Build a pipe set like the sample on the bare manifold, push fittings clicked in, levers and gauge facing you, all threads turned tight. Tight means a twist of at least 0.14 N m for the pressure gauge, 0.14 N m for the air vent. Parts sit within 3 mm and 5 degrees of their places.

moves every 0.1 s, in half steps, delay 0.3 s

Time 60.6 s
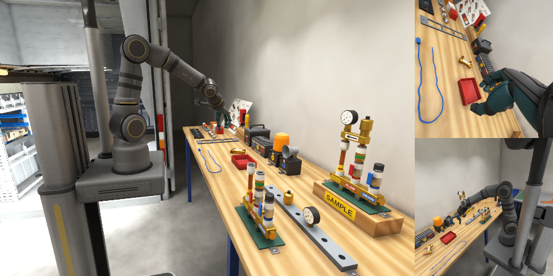C515 R518554503502600501568498573039t513514604i520565605m506565605e438474449

hold
hold
hold
hold
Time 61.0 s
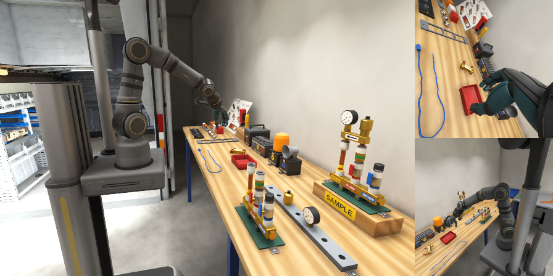C515 R517554509502600501568498573039t513514604i520565605m506565605e437474455

hold
hold
R503500501
R509508514499498498500
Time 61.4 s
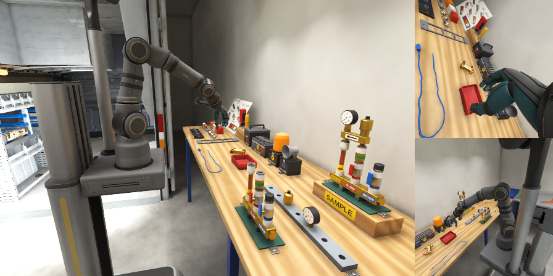C515 R517554509502600501568498573039t513514604i520565605m506565605e437474455

R516518530496494495500
R528534555493490490500
R540546576489486485500
R550556594487482482500
R555562604486480480500
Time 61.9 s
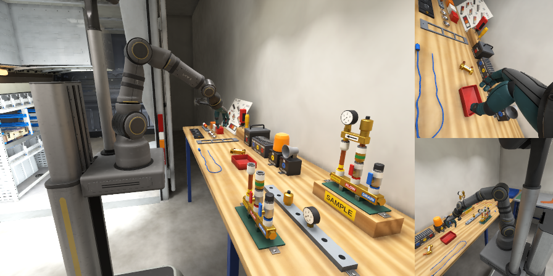C515 R519556512503600500567498574039t513514604i520565605m506565605e440476459

R556566611486480480500
R557568612486478480500
R558568614486478480500
R557568612488478479500
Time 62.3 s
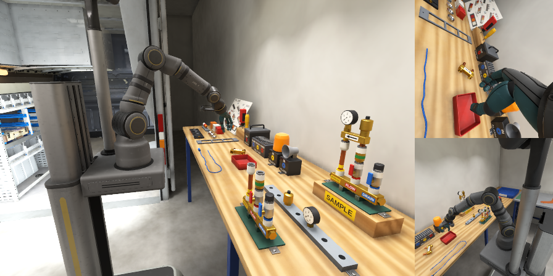C515 R528565528514599492558498581039t513514604i520565605m506565605e451484474

R555570609488480479500
R552572602488482479500
R544576585490484483500
R535576565493486486500
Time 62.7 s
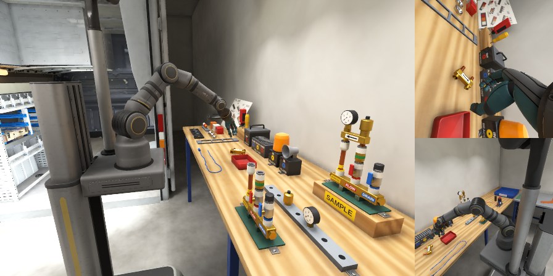C515 R539578547526595486547500588039t513514604i520565605m506565605e460501490

R520566539
R513550518499496494500
R505528506
hold
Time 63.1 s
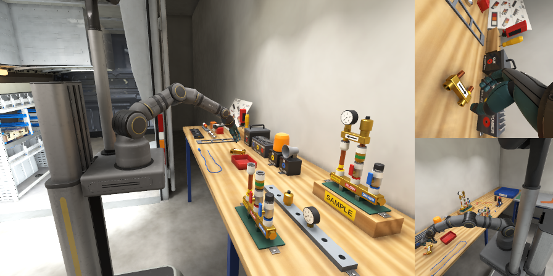C515 R546591562536592483539502592039t513514604i520565605m506565605e465521498

hold
hold
hold
hold
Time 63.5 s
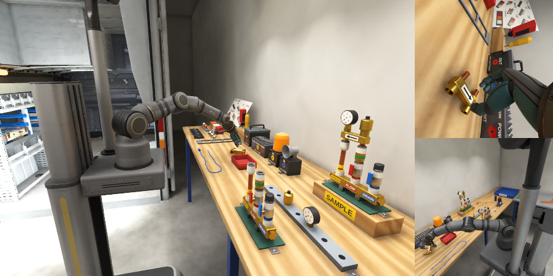C515 R547596564538591483538501592039t513514604i520565605m506565605e466525499

R501510497
R501522497
R501536497
R501540497t500503500i500497500m500497500
R501536497t500505500i500495500m500495500
R501530497t500505500i500495500m500495500
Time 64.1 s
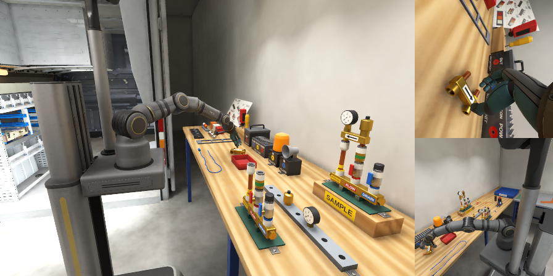C515 R547599563538591483538501592039t513514604i520565605m506565605e466527499

R499518498t500504500i500495500m500495500
R500512500t500504500i500495500m500495500
Rt500504500i500495500m500495500
Rt500504500i500495500m500495500
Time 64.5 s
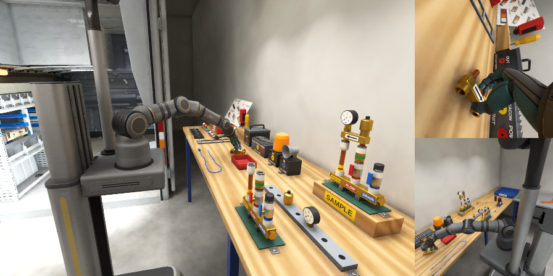C515 R548605563538591483538501592029t513518604i520560605m506560605e467531499

Rt500502500i500495500m500495500
Rt500503499i500498499m500498499
Rt501512497i499495498m499495498
Rt502521493i499492497m499492496
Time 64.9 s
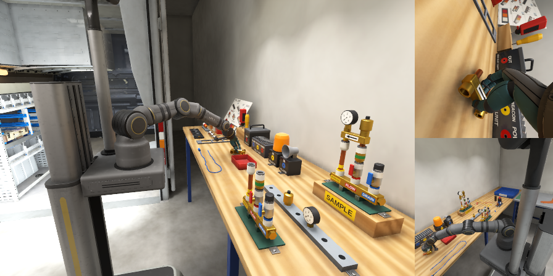C515 R548606564538591483538501592021t513520605i520554606m506554606e467531499

Rt502522493i499491497m499491496
Rt502522493i499490497m500490496
hold
R499496498
R499480498i498490497
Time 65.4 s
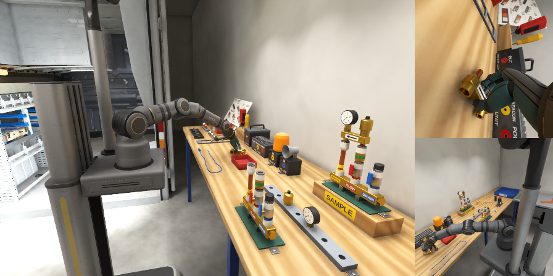C515 R548606563538591483538501592019t513522604i520554605m505554605e467531499

R500458496
R498428492499498498500
R494408478496494495500
R487404449486486489500e471392480
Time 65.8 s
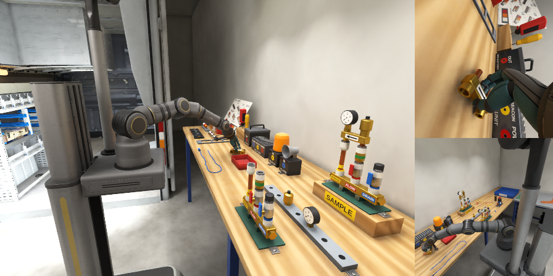C515 R547604563538591483538501592019t513523604i520554605m506554605e467529499

R479414413479476483500e467372462
R470430384472468478500e468366440
R465442368468464475500
R462448361467462471500
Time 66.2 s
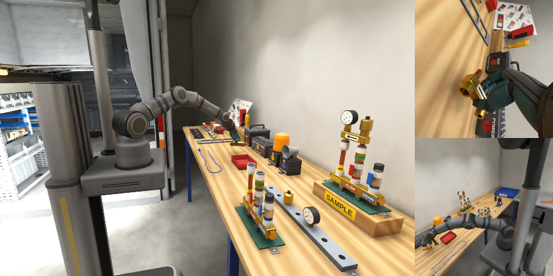C515 R546588556545587480531505595019t513523604i520554605m506554605e463512496

R463450360465460472500
R463452359465460472500
R464452358465462472500
R468454356465462472500
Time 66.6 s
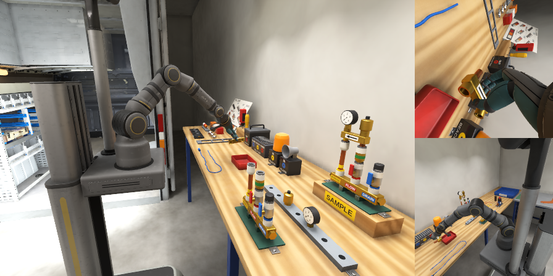C515 R540580536561576477514518597019t513523604i520554605m506554605e459495485

R472456361467462471500
R480464381471466476500
R486472405476474482500
R490478423480480485500
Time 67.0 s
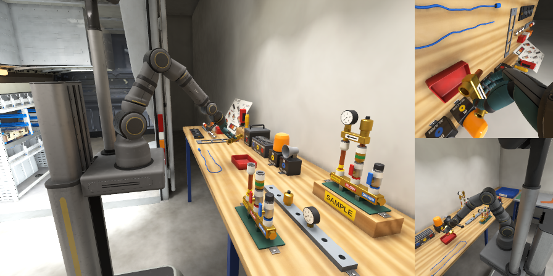C515 R534570509579558480494540592019t513523604i520554605m506554605e451479462

R494480430482482486500
R494478430484482485500
R496478429484480485500e461490474
R496478429482480486500e454490495
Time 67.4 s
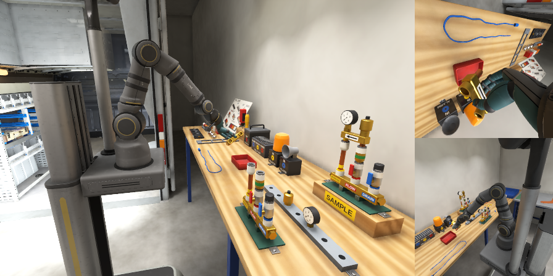C515 R531565494588546486486553584019t513523604i520554605m506554605e445476451

R494482430482480486500e452492516
R495480414479476483500e449494528
R496476387472468478500e450498534
R498470364466462474500
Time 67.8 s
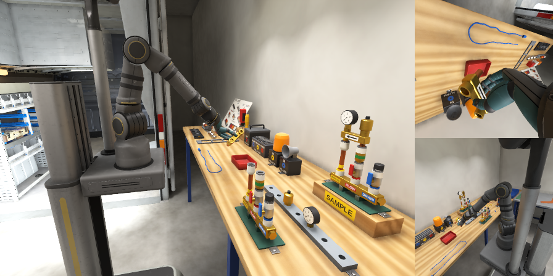C515 R530561482593537492481562576019t513523604i520554605m506554605e437474449

R501468352464458470500
R507466349463458469500
R513468348462456467500
R517470348462458467500
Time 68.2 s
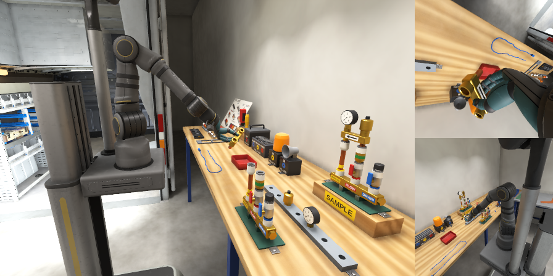C515 R529556461597523508477578559019t513523604i520554605m506554605e430474453

R520472349462456467500
R520474349461458468500
R520476349461458468500
R520484358463460469500e530528400
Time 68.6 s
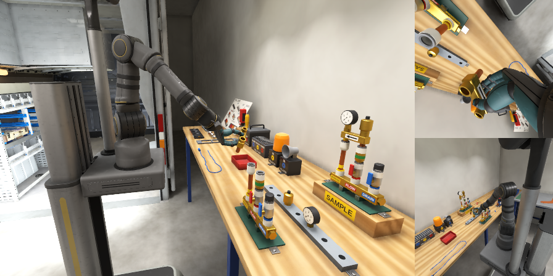C515 R531551439596510527480591536018t513523604i520554605m506554605e433474447

R520498372467462471500
R515512400475470479500
R510526436484482485500
R506526471492492493500t501520493m499489495
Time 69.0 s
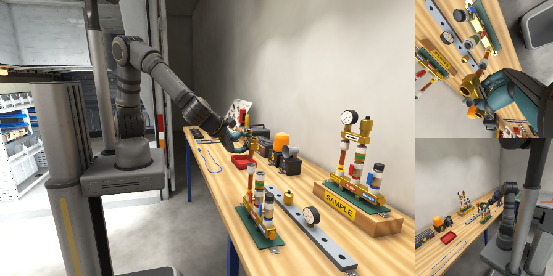C515 R534547411585501553494600508018t513523604i520554605m506554605e441478426

R503516492
hold
hold
hold
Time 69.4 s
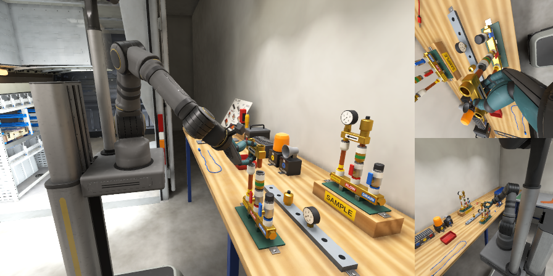C515 R535551403580500560500600500018t513523604i520554605m505554605e443483418

hold
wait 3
R504508503497500499500t502531487i498483494m499484492
R506518504493502499500t504540477i497477490m499478488
R506524504t505541476
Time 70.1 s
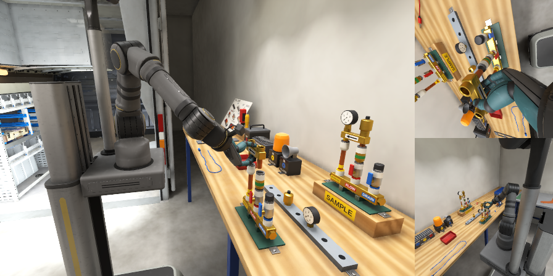C515 R535551403580500560500600500018t513523604i520554605m505554605e443483418

R505526502t506542475i497476489m499477487
R502528499t506541476i500474488
R501534497t506542475i499476489
R501536497
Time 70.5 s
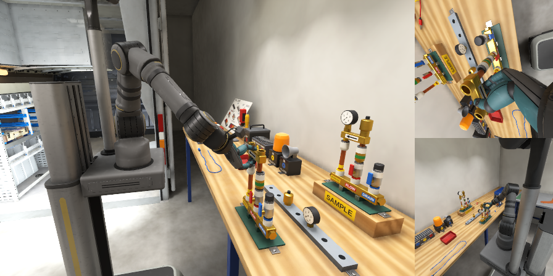C515 R536555403581501559501600497017t512524604i517554605m504553605e444483417

R500538500
R501540502
R499542503t506544474i498479490m498480489
R499536503
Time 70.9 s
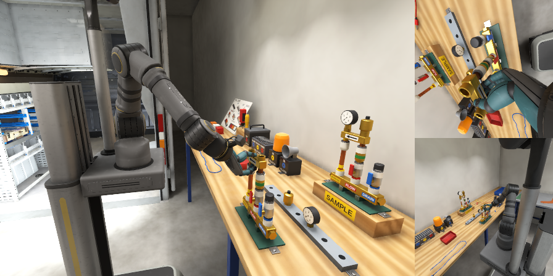C515 R536560403581501559501600497017t513522604i518552605m506552605e445486414

Rt506551473
R502524504t506554472i498488494m499490493
hold
hold
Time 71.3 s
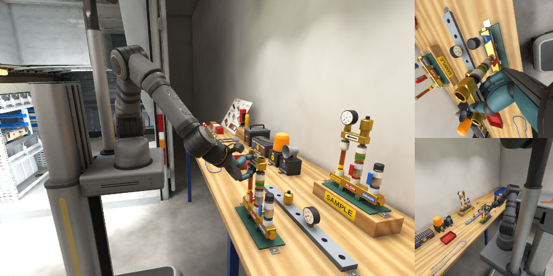C515 R536563403581500559502600497018t513512605i518542601m505542601e446487412

R502508504t505554475i497492496m500493496
R502498504t504549480i498495497m501496498
R502488504t503545484i499496498m500498499
R502482504t503541486i500496498m499497498
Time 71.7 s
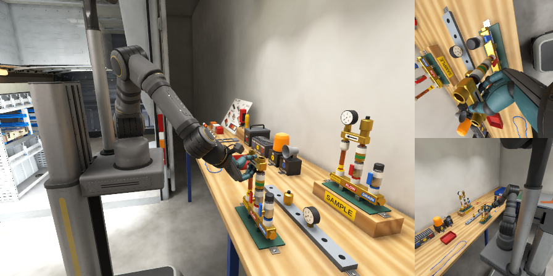C515 R535563403581500559502600497018t514511605i519541602m504541600e446487412

R504484503t502536488
Rt501530491i497490496m499491496
Rt501527491m499490495
Rt501526492i498488495
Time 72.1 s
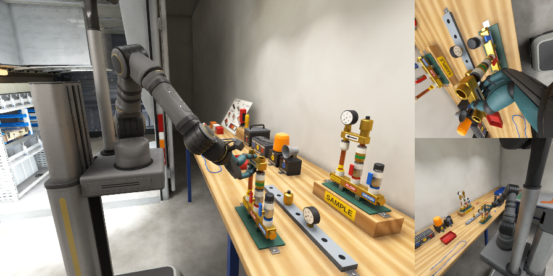C515 R535561403581502559500600497018t514519605i520549604m506549603e445486414

Rt501525492
Rt501519495i499491496m499492497
R503494501t500507499i499497499m499497499
R500492500t500499500i499501500m500501500
Ri500501500m500501500
R500492500t500498500i500501500m500501500
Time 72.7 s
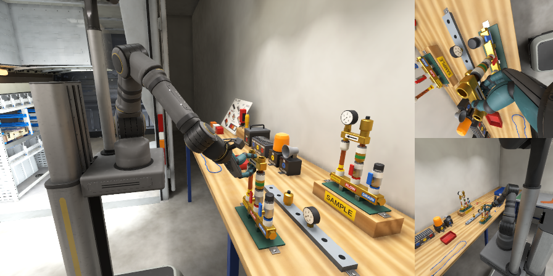C515 R535561403581502559500600497019t514519605i519550604m506550603e446485414

R496496497t500497500i500501500m500500499
R492496493t500495500i499502500m500501500
R479498483t500494499i500509500m500509500
R465498472501500502500t499494499i500514499m499514500
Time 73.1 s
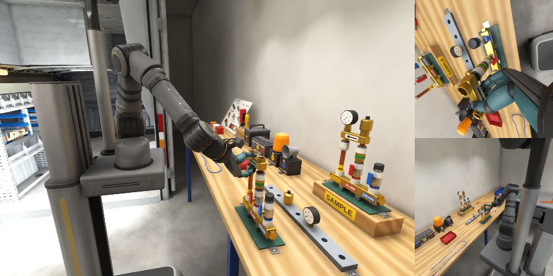C515 R535560403581502559500600497026t514517605i519555605m506555604e445485415

R451494466503504505500t499496500i501511500
R449486466506512513500t499499500i501505500m499505501
R461474478511524524500i501500500
R477464493518534534500
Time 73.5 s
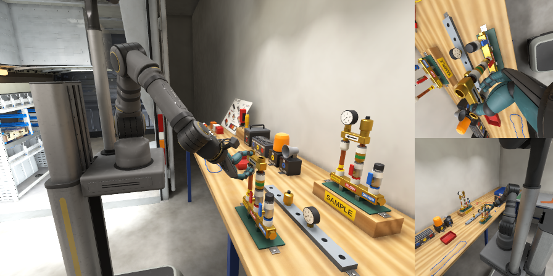C515 R529560399581502559499600497044t513511604i519568605m506567604e443484415

R493454508521542541500
R500448515526548545500
R507446521526550547500
R511446524526550547500
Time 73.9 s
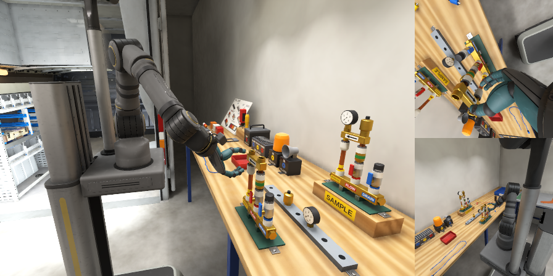C515 R524554396589512544483598508045t513511604i520568605m505568605e440479423

R514448529526550547500
R516448534527552549500
R515452542527552549500
R513454547527552549500
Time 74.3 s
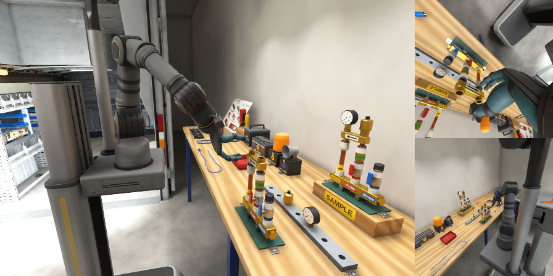C515 R526546399592533519462587532045t513511604i520568605m505568605e439476433

R512458554527552549500
R510460559527552549500
R509464566527552549500
R508466574527550549500
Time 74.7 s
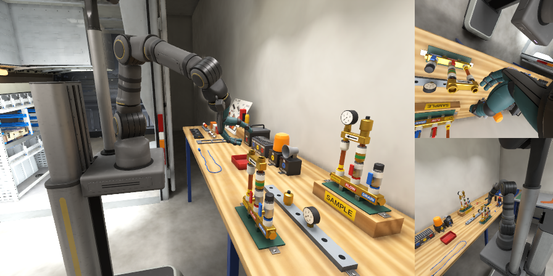C515 R527538406582558499454567558045t513511604i520568605m505568605e439475436

R509470580527552549500
R507472585526552550500
R506476592526552550500
R505478595526550547500e528510494
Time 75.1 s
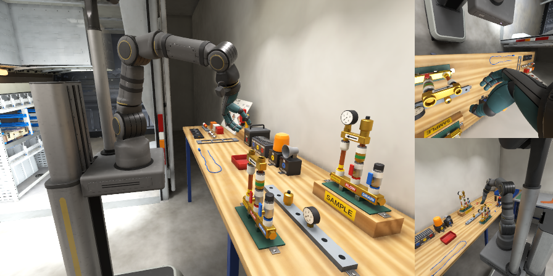C515 R528532418559580489459542581045t513511604i520568605m505568605e443476436

R505482597526550547500
R505488595526552547500
R504502589526548545500
R503516578523542540500
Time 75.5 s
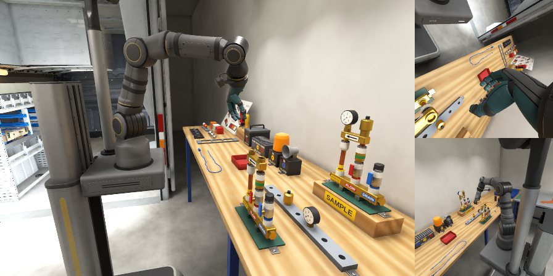C515 R528529435529595489478518596045t513511604i520568605m505568605e448478436

R501530555517530527500
R502534532510518517500
R500526515
hold
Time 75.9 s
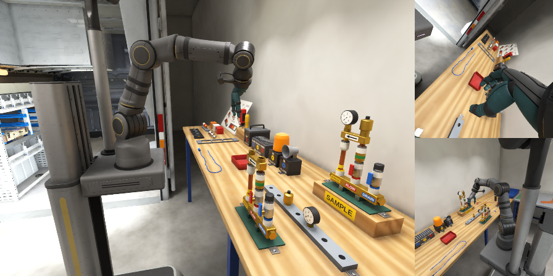C515 R528531449503600498502502600045t513511604i520568605m505568605e452479436

hold
R501500497
hold
hold
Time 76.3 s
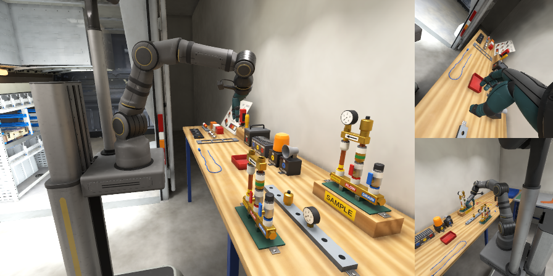C515 R528534451500600500505500600045t513511604i520568605m505568605e453480436

hold
hold
R501500497
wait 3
R500500500
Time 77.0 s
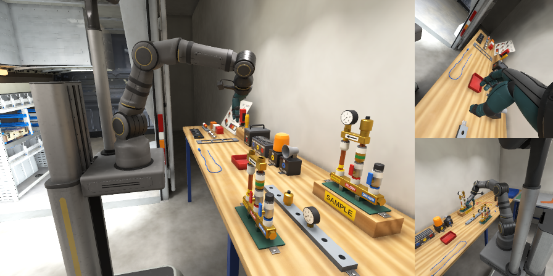C515 R528534451500600500505500600045t513511604i520568605m505568605e453480436

hold
B500496500
B500486500
B500471501
B499457501
B499445502
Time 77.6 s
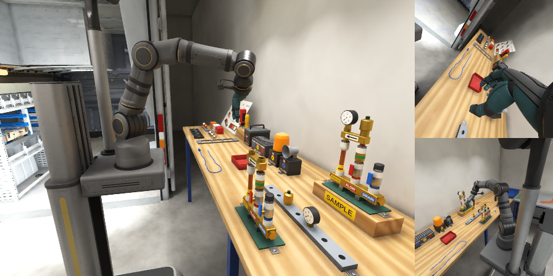C515 R528534450500600500505500600045t513511604i520568605m505568605e453480434

B499439502
B499436502
B499439501
B499446501
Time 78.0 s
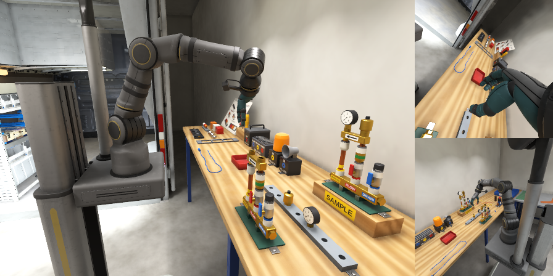C515 R532534433500600500505500600045t513511604i520568605m505568605e456480420

B499457501
B499471501
B500486501
hold
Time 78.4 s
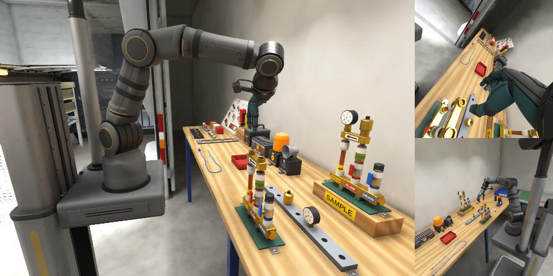C515 R536535407500600500504500600045t513511604i520568605m505568605e461480392

hold
hold
R501500497500502500500
hold
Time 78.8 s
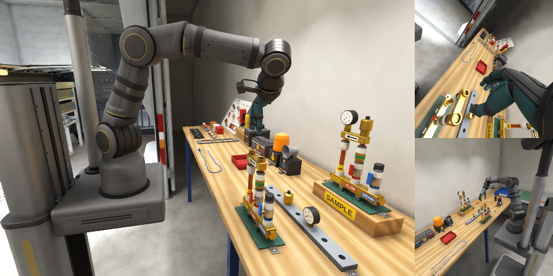C515 R537535405500600500504500600045t513511604i520568605m505568605e462480389

hold
hold
R503500501502500499500
R508500507505500496500
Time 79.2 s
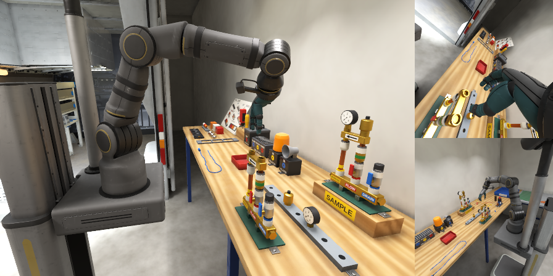C515 R537535405500600500505500600045t513511604i520568605m505568605e462480389

R519502518509502491500
R531502529515506484500
R544502537521510479500
R555500543527516472500
R568498546529522469500e505502506
